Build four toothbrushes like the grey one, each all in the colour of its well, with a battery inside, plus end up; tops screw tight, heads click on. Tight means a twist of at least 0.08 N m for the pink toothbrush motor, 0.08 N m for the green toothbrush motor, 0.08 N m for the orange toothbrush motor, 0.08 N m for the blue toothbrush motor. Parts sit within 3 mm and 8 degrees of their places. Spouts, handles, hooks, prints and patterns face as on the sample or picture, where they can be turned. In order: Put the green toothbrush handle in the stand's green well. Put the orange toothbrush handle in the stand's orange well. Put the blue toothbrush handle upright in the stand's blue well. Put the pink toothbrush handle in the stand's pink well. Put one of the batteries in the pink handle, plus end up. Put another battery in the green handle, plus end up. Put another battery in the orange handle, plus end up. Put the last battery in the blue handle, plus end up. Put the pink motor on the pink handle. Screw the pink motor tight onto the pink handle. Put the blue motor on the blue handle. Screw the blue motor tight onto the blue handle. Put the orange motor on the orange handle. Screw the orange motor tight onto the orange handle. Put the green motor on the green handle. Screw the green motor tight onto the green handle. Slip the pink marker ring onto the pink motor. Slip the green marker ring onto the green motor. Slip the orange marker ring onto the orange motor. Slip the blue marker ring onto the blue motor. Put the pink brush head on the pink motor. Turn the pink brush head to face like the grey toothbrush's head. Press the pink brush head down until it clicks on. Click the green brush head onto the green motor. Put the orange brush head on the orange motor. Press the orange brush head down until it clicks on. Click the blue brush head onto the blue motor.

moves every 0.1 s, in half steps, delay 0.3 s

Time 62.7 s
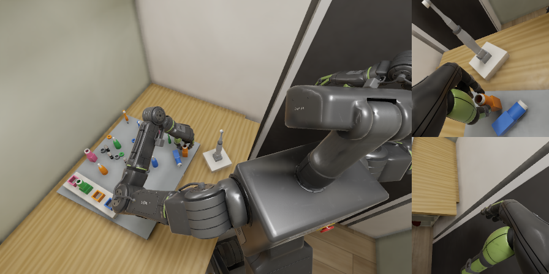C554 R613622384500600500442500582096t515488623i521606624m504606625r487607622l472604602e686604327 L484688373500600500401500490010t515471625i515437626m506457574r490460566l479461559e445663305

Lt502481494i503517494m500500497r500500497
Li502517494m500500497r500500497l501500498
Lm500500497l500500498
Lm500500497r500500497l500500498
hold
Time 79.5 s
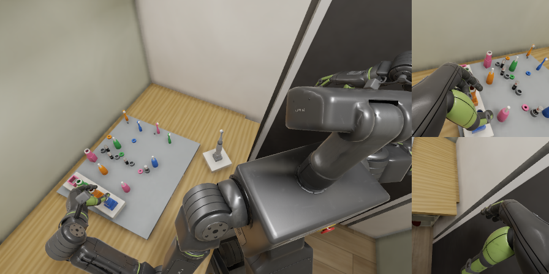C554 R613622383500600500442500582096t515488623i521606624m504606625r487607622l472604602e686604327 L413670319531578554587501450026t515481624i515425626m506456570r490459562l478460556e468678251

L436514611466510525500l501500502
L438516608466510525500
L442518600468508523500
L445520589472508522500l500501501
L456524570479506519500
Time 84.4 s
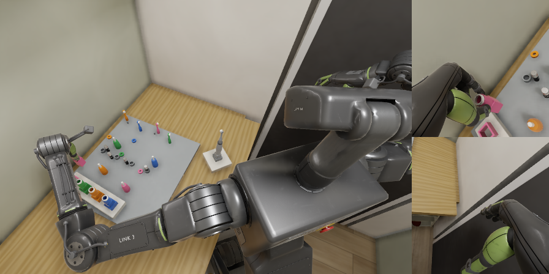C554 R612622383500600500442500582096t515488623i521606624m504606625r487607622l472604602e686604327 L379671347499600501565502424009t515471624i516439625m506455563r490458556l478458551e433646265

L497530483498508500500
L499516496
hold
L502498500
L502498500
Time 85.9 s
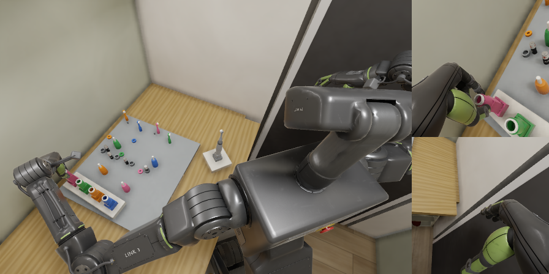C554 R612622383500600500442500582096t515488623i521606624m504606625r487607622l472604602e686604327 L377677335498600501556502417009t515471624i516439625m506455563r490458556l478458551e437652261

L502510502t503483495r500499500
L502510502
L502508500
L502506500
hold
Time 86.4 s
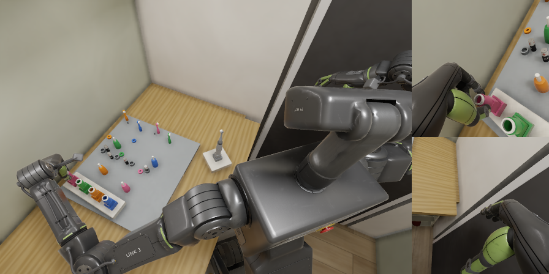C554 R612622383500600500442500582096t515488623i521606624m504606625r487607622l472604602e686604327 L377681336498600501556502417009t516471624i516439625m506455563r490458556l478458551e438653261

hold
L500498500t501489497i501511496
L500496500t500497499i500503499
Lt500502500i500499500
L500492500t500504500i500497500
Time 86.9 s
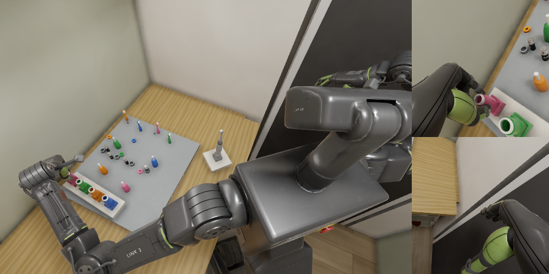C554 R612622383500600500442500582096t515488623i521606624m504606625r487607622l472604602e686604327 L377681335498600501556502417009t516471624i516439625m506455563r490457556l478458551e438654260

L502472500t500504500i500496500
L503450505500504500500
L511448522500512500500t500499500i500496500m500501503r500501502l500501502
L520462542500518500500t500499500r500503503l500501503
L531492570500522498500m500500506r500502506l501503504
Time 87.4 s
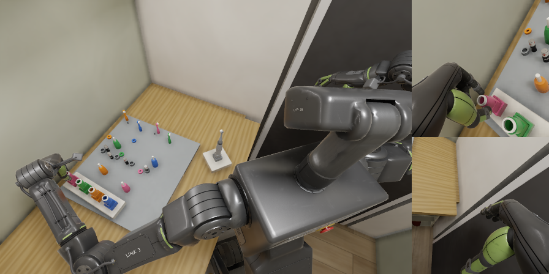C554 R612622383500600500442500582096t515488623i521606624m504606625r487607622l472604602e686604327 L377676336498600502555502416016t516476624i515435625m506455563r490457556l478458551e437651261

L542516592498528498500t499500500m500500506r500501504l501501505
L546532603498532498500m500500504r500500503
L548540605500532498500m500500502r500500502l500500503
L547546601500532498500m500500502r500500502
L544548594500530500500r500500502l500500502
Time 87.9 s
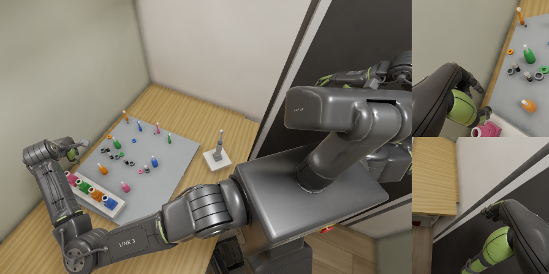C554 R612622383500600500442500582096t515488623i521606624m504606625r487607622l472604602e686604327 L386675355499600500535500406016t515475624i516432625m507456570r490460562l479461557e432646271

L533544570502524500500m500500502r500500502
L523536544502516500500m500500502r500500502
L511520520502508500500
hold
L500498498500500500500m500500501
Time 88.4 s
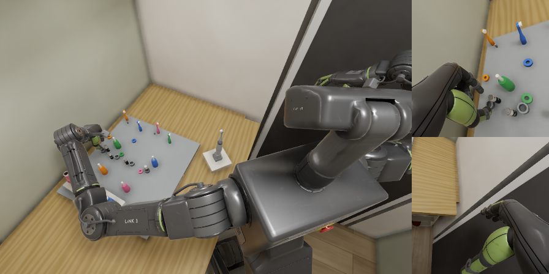C554 R612622384500600500442500582096t515488623i521606624m504606625r487607622l472604602e686604327 L395687376500600500511500401016t515475624i516432625m507456573r490460565l478461559e434652288

hold
hold
L500510498t500496500i500505500
L501520496502500498500
L500524498i500505500
L500518500t500497500i500505500
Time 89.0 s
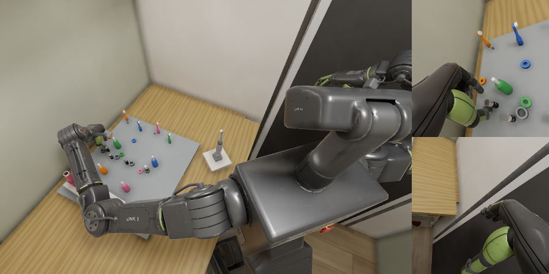C554 R612622384500600500442500582096t515488623i521606624m504606625r487607622l472604602e686604327 L396688377500600500510500401016t515475624i516432625m507456574r490460566l478461559e434653289

L500512498t500497500i500505500
Li500506500
Lt500497500i501506500
Lt500497500i501506500
Lt500501500i501503499
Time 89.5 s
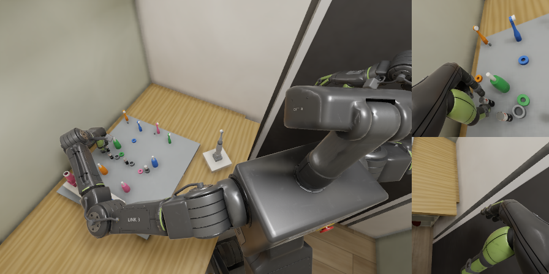C554 R612622384500600500442500582096t515488623i521606624m504606625r487607622l472604602e686604327 L396694376501600501510501401006t515469624i516440626m507456574r490460566l478461559e435655289

Lt500496499i501505498
Lt501491497i501509496m500500497r500500497l501500498
Lt501489497
Lt501489497i501509497m500500497r500500497l501499497
Lm500500497r500500497
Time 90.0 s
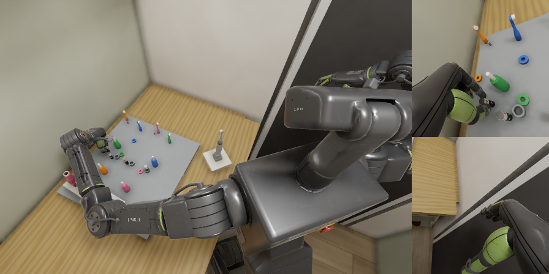C554 R612622384500600500442500582096t515488623i521606624m504606625r487607622l472604602e686604327 L396694376501600501510501401004t515469624i517445625m507456574r490460566l478461559e435655289

L502492500i502510496m500500497l501500498
L500472498500502500500m500500497r500500497l500500498
L497446493500504500500i502511496m500500497l500500498
L488428474500510500500t501489497m500500497r500499497l500500498
L480422450498514502500m500500497r500499497l500499498
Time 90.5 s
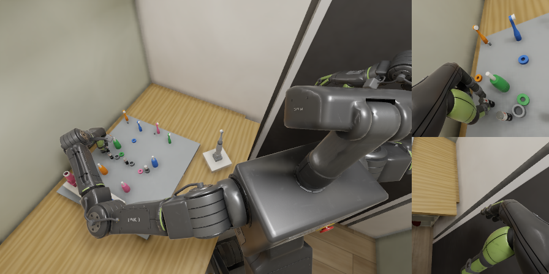C554 R612622384500600500442500582096t515488623i521606624m504606625r487607622l472604602e686604327 L396693376501600501510501401002t515467624i516445625m507456569r490460561l479460556e435654289

L469430426498518502500
L462438411498520500500m500500497r500499498l500499498
L457444402498518500500
L457448402498518502500
L458456406498518502500m500499499r499498499
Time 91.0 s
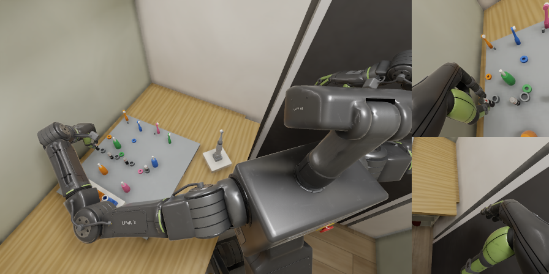C554 R612622384500600500442500582096t515488623i521606624m504606625r487607622l472604602e686604327 L390675364500600500498500400002t515467624i516445625m507456565r490459557l478459553e430644281

L461464413500518500500
L472484435500512500500
L483502457498508502500
L493508481
hold
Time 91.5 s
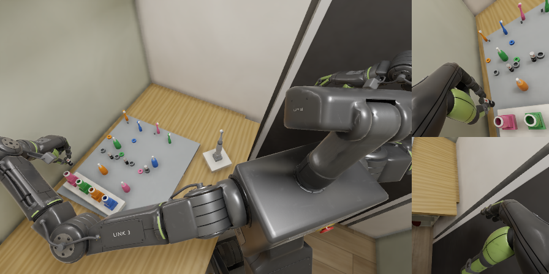C554 R612622383500600500442500582096t515488623i521606624m504606625r487607622l472604602e686604327 L378664339499600500482500402003t515467624i516445625m507455562r490457556l478459551e428635272

hold
hold
hold
hold
L502502500502500498500
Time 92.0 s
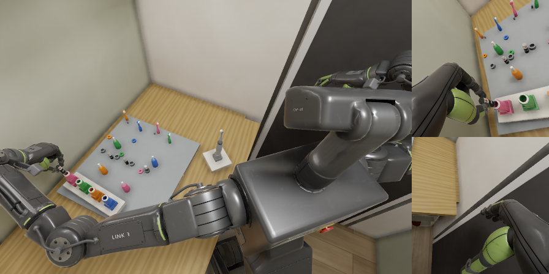C554 R612622383500600500442500582096t515488623i521606624m504606625r487607622l472604602e686604327 L377665335498600499480498402003t515467624i516445625m507455562r490457556l478459551e428635272

L502506500t502489497
L502510498502500498500
L502510500
L502510500
L502510500
L502510500
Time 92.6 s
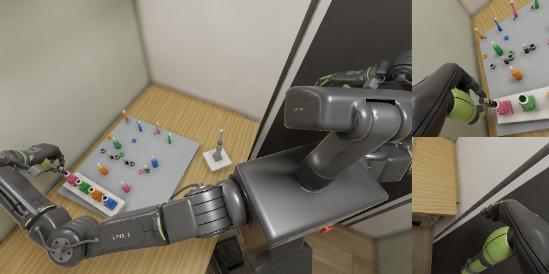C554 R612622383500600500442500582096t515488623i521606624m504606625r487607622l472604602e686604327 L377667335499600500480500402003t516467624i516445625m507455562r490457556l478459551e428636271

L502508500
L500508500
L502510500
L502510500
L502510500
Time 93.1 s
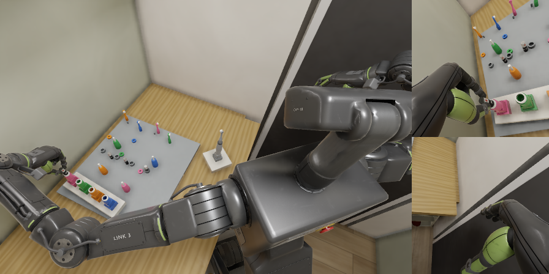C554 R612622383500600500442500582096t515488623i521606624m504606625r487607622l472604602e686604327 L377670335499600500480500402003t516467624i516445625m507455562r490457556l478459551e429637271

L502508500
L502508500
L502510500
L502510500
L500508500
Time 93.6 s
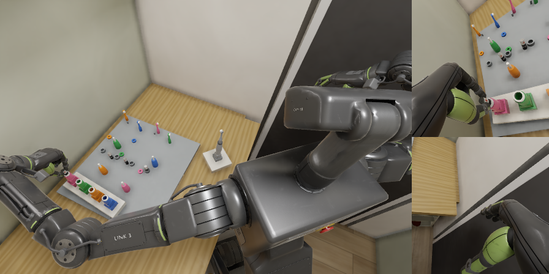C554 R612622383500600500442500582096t515488623i521606624m504606625r487607622l472604602e686604327 L377673335499600500480500402003t516467624i516445625m507455562r490457556l478459551e429639271

L500508500
hold
hold
L502498500
hold
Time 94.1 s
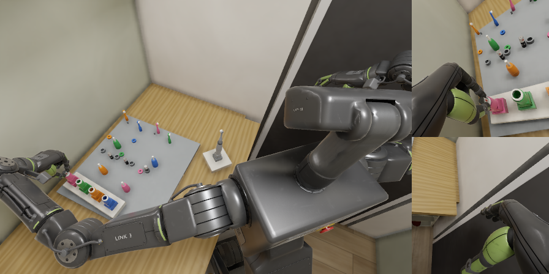C554 R612622383500600500442500582096t515488623i521606624m504606625r487607622l472604602e686604327 L377676335499600501480500402003t516467624i516445625m507455562r490457556l478459551e429640272

hold
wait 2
Lt502489497i501510497
Lt501494498i500505498
L500496500t500499500i500501500
Lt500502500i500498500
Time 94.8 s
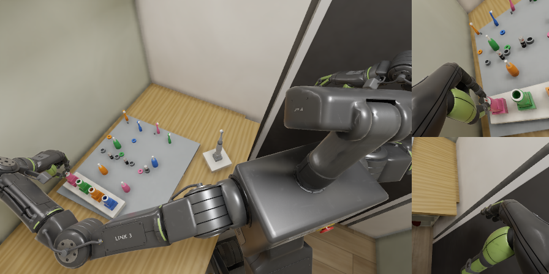C554 R612622383500600500442500582096t515488623i521606624m504606625r487607622l472604602e686604327 L377676335499600500480500402003t516467624i516445625m507455562r490457556l478459551e429640271

Lt500504500i500496500
L502488502t500509500i500489499m500500502r500501502l500500501
L504468503500502500500t500509500i499489499m500501505r500502504
L510460512500504500500t500503500i499492500m500503506r500501503l501502505
L524470528500506500500m499500506r500501506l500501503
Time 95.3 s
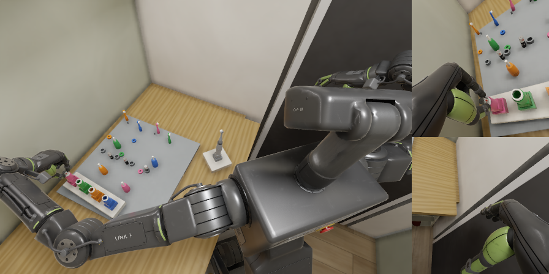C554 R612622383500600500442500582096t515488623i521606624m504606625r487607622l472604602e686604327 L377675335499600500480500402010t516472624i516440625m507455563r490457556l478458552e429639272

L541492549500510500500m499500506
L554518565500512500500m500500505r500500504l501502503
L559534576500512500500t499500500r500500502l501501504
L562544579500514498500m500500502r500500502l501501503
L563548577500514498500
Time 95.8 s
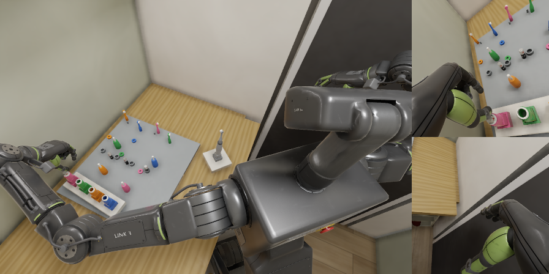C554 R612622383500600500442500582096t515488623i521606624m504606625r487607622l472604602e686604327 L385671345499600500473500404016t516475624i515431625m506456572r490459563l478460556e429640275

L558550570500512500500l500500501
L547548558500512500500r500501501
L534542540502508500500
L519530521502504500500
L507514507
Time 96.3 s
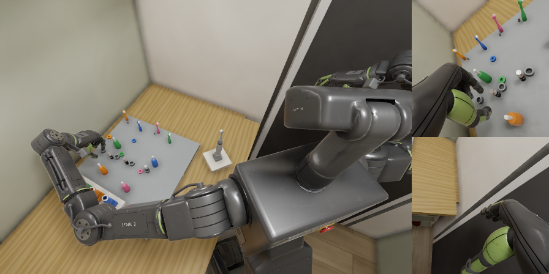C554 R612622384500600500442500582096t515488623i521606624m504606625r487607622l472604602e686604327 L400684364500600499461499408016t515475624i515431625m506457574r490459566l478461559e432650286

hold
hold
L502508498500500498500t500496500i500505500
L503518496
L500522498t500496500i500505500
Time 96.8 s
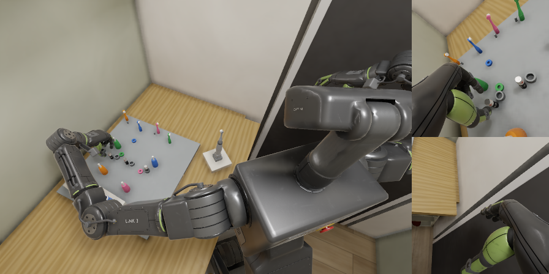C554 R612622383500600500442500582096t515488623i521606624m504606625r487607622l472604602e686604327 L402688367500600500459500409016t515475624i515431625m506457574r490460566l478461560e434652288

L498518498t500497500i500506500
L500512498t500497500i500506500
Lt500497500i501506500
Lt500497500i501506500
Lt500496500i501506500
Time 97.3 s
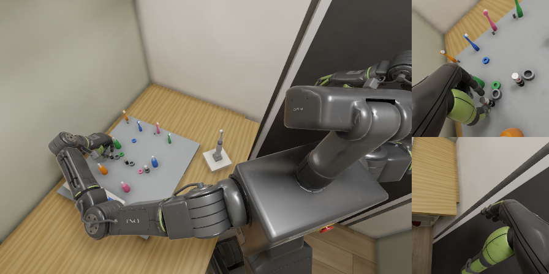C554 R612622384500600500442500582096t515488623i521606624m504606625r487607622l472604602e686604327 L402693367501600500459500409007t515470624i515439626m506457574r490460566l478461560e435654288

Lt500501500i500504500
Lt500496499i500505498r500500499l501500499
Lt501492497i501508496m500500497r500500497l501500497
Lt501490497
Lt501489497i501508497m500500497r500500497
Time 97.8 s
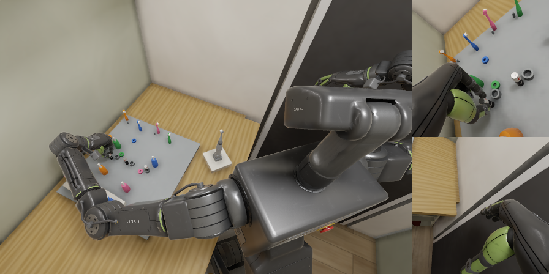C554 R612622384500600500442500582096t515488623i521606624m504606625r487607622l472604602e686604327 L403693367501600500459500409004t515469624i516445626m506456574r490460566l478461559e435654288

Li502509498m500500497r500500497l501499497
L502492500i502510497m500500497
L500470500t501491498m500500497r500500497
L499444496502498500500i501511496m500500497r500499497l500500498
L497424481502492500500m500500497l500500498
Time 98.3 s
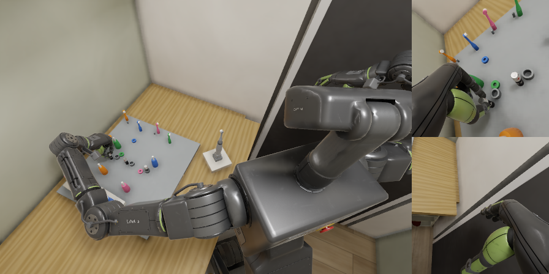C554 R612622384500600500442500582096t515488623i521606624m504606625r487607622l472604602e686604327 L403693367501600500459500409001t515466624i517444626m506456569r490460561l479460555e435654288

L493416467500490502500t501489497m500500497r500499497l500500498
L487420443498488502500m500500497l500499498
L480428422500488502500r500499498
L474442407500488500500t502488497i502512496m500499498
L472452398500488500500r500499499l500499499
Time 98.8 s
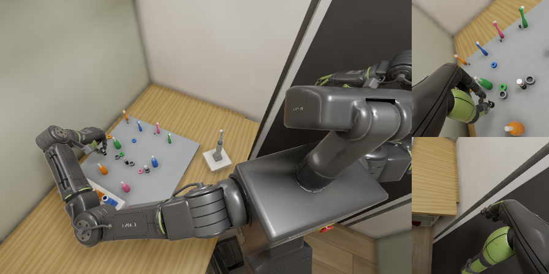C554 R612622384500600500442500582096t515488623i521606624m504606625r487607622l472604602e686604327 L400675360499600500466500406001t515467624i516445626m506456565r490459557l479460552e431647280

L473464401498488502500r499498499
L475474405498488502500
L479492428498490500500
L487508455498494500500
L493510479
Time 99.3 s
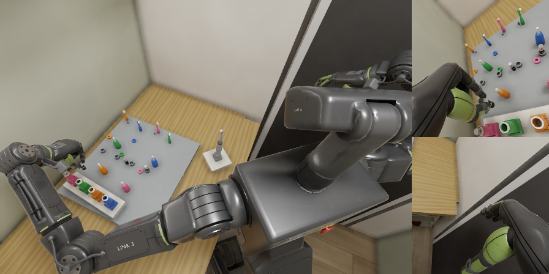C554 R612622383500600500442500582096t515488623i521606624m504606625r487607622l472604602e686604327 L393663334498600500477500403002t515466624i516445626m506455563r490457556l478458551e433644263

L499506494
hold
hold
hold
hold
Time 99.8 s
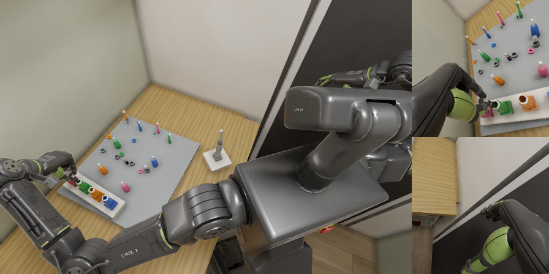C554 R612622383500600500442500582096t515488623i521606624m504606625r487607622l472604602e686604327 L391664328498600500479499402002t515466624i516445626m506455563r490457556l478458550e434646261

L502498502
hold
L502498502
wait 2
L502502502502500500500
L500506500502500498500
L500510500505500497500
L500510500505500497500
L502510500
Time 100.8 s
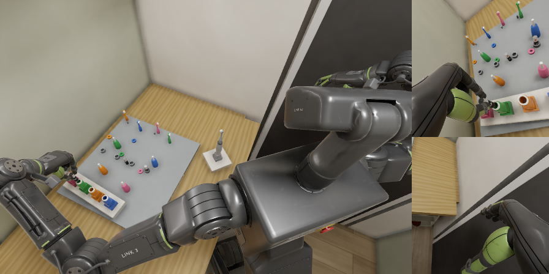C554 R612622383500600500442500582096t515488623i521606624m504606625r487607622l472604602e686604327 L391665328498600501479500402002t515466624i516445626m506455563r490457556l478458550e435647261

L502508500
L502510502
L500510502
L500510500
L502510500
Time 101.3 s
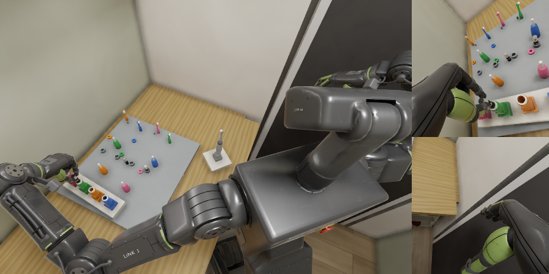C554 R612622383500600500442500582096t515488623i521606624m504606625r487607622l472604602e686604327 L391668328500600503479503402002t515466624i516445626m506455563r490457556l478458550e436649261

L502510500
L502510500
L500510500
L500510502
L502508502
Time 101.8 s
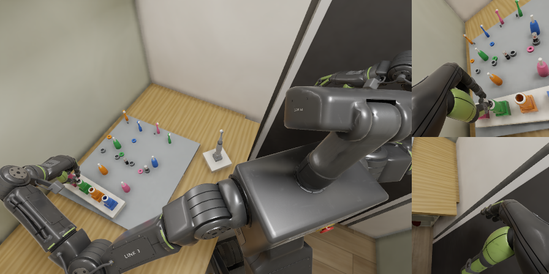C554 R612622383500600500442500582096t515488623i521606624m504606625r487607622l472604602e686604327 L391672328500600503480503402002t515466624i516445626m506455563r490457556l478458550e437650261

L502508500
L502510500
L502510502
L502508502
L500504500
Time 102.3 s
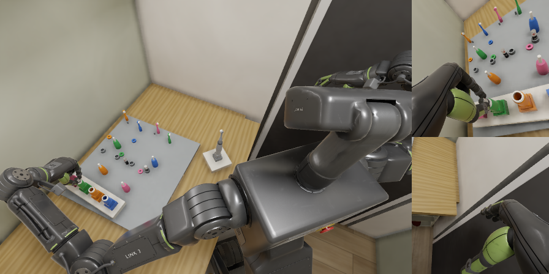C554 R612622383500600500442500582096t515488623i521606624m504606625r487607622l472604602e686604327 L391675328500600503479503402002t515466624i516445626m506455563r490457556l478458550e437652260

hold
hold
Lt501489497i502511496
Lt501495498i501505498
L500498502t500501500i500499500
Lt500502500i499498500
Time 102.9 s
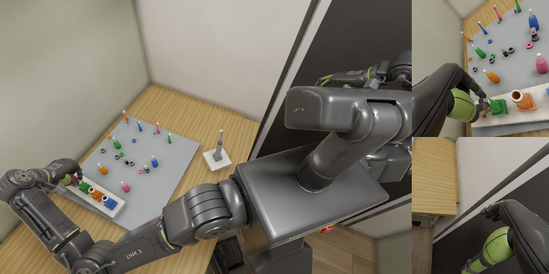C554 R612622383500600500442500582096t515488623i521606624m504606625r487607622l472604602e686604327 L391676328500600503479503402002t515466624i516445626m506455563r490457556l478458550e438652261

L502494500t500504500i499496500
L504476503500502500500t500511500i499487499m500501503r500502502l500501502
L507460507m500502504r500501504l500501503
L520462525500506500500t500504500i499492500m500501507r501503505l501502506
L538482542498508500500t500499500i500498500r500501506l500500504
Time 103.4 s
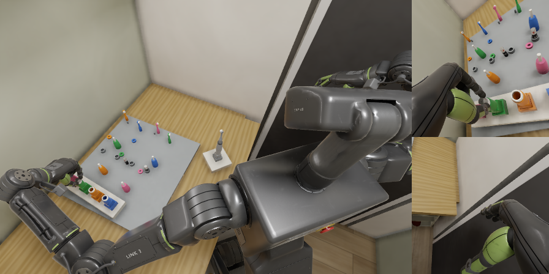C554 R612622383500600500442500582096t515488623i521606624m504606625r487607622l472604602e686604327 L391675328500600502479502402006t515470624i516442626m506455563r490457556l478458551e437652261

L555508561498510500500r500500504l500500502
L567530575500512500500m500500502r500500504l500500502
L572544580500514500500m500500502r500500502
L570548580498514500500m500500502r500500502
L567550575500512500500m500500502l501500502
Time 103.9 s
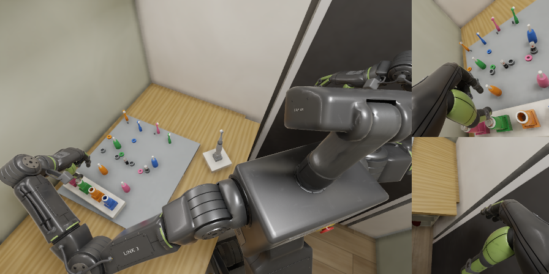C554 R612622383500600500442500582096t515488623i521606624m504606625r487607622l472604602e686604327 L401671338500600501472501404017t515475624i515431625m506457570r490459563l478460556e436651264

L560550568500512500500m500500502r500500501
L546546552500510500500m500500502
L528536531500506500500l500501501
L514522514
hold
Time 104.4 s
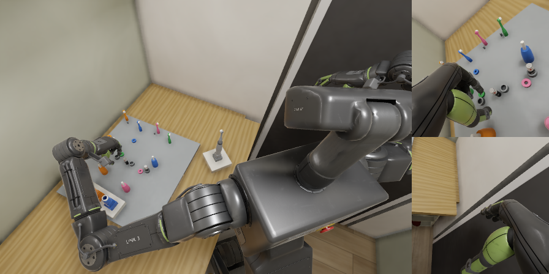C554 R612622383500600500442500582096t515488623i521606624m504606625r487607622l472604602e686604327 L418685358500600499461500408016t515475624i515431625m506457573r490460566l479460559e437657273

L500498500502500500500
hold
L500500498t500495500i500505500
L500510498
L498518498502500498500t500495500i500505500
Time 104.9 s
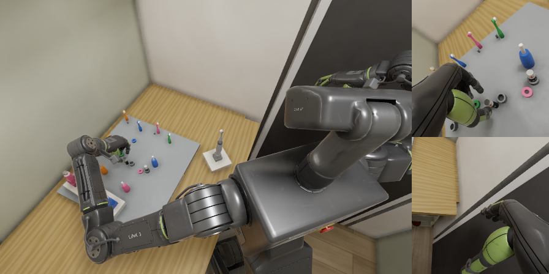C554 R612622383500600500442500582096t515488623i521606624m504606625r487607622l472604602e686604327 L421688361500600500459500409016t515475624i515431625m507457574r490460566l478461560e438658275

L498522498t500495500i500505500
L500518498t500496500i500505500
L500510498t500496500i501505500
L500502500t500495500i501505500
Li501505500
